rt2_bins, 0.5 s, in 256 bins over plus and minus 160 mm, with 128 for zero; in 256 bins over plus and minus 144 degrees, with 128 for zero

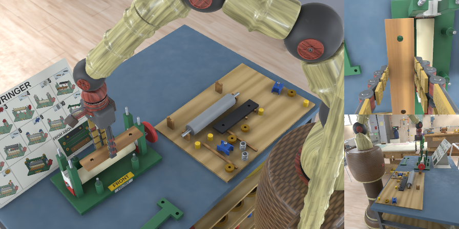R 571 306 1049, -1 -1 -100, 100 -6 -1, 43. Base. Camera -245 782 2110, 52 -47 -71, -70 -71 -4

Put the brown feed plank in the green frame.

0 128 128 76 128 128 128 189 128 128 128
